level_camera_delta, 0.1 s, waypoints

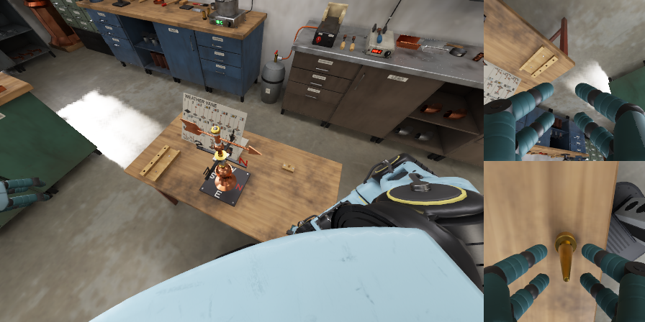R 234 817 90, 0 100 0, -41 0 -91, 35, tips 18 -25 131, 19 26 131, -19 26 131, -19 -25 131. L -525 384 148, -17 87 47, -94 0 -34, 21, tips 19 19 131, 19 -19 131, -19 -19 131, -19 19 131. Base. Camera 853, 0 84 54, 100 0 0

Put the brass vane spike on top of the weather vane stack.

R498518500501501500493t500501500i500496500m500496499r500502500 L501500500500500500499i500500500m500499500r500500500 B500500500
